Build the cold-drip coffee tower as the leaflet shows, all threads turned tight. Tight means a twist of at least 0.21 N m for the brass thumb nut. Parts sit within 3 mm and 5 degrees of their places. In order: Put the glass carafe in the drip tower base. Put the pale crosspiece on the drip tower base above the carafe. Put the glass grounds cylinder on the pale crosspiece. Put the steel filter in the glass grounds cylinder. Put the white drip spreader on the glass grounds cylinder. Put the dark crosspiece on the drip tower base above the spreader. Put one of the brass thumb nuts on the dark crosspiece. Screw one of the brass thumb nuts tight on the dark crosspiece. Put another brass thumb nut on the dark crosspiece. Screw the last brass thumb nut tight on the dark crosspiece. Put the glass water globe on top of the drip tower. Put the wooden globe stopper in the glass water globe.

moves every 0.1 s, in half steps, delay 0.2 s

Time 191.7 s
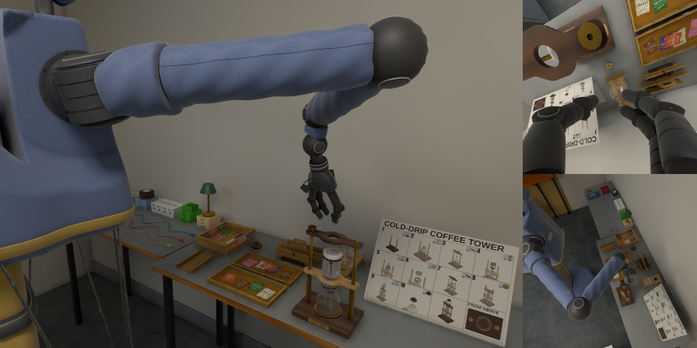C514 R561609526527594518443500582036t500470677i515529678m485529678e554485413

R526590540489462495500e507544558
R522598527487462498500e504538558
R515602513485464504500
R510604500483464508500
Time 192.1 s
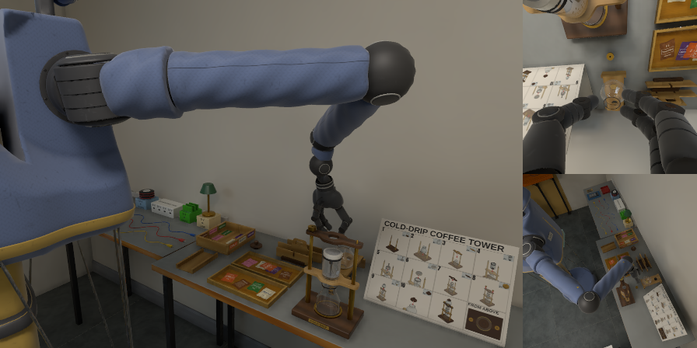C514 R568629535525595518422509562036t500470677i515529678m485529678e555493426

R505604489482466512500
R501598484484468513500
R499590480484472513500e496584524
R496574481487476513500
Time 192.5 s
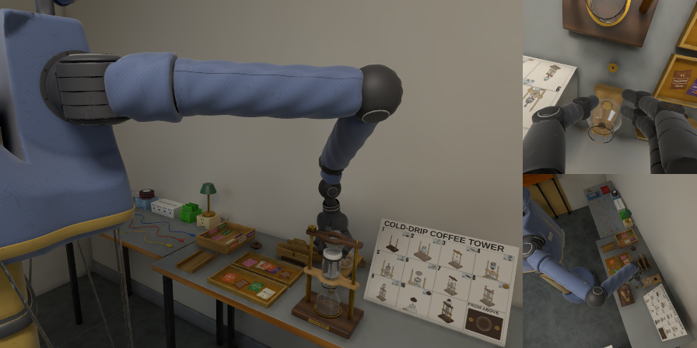C514 R570653533513599509408508538036t500470677i515529678m485529678e555504437

R496558481490482510500
R496538488493488507500
R494526491494492505500
R495518494498494503500
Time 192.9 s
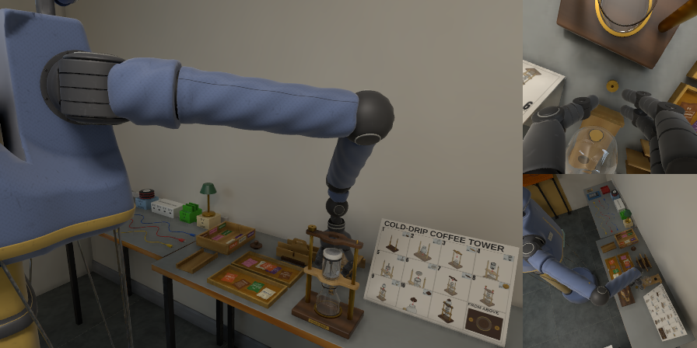C514 R570667529503600502403503524036t500470677i515529678m485529678e554515441

R499510494499496502500
R498506496499498502500
R497504498499498502500
R497502498
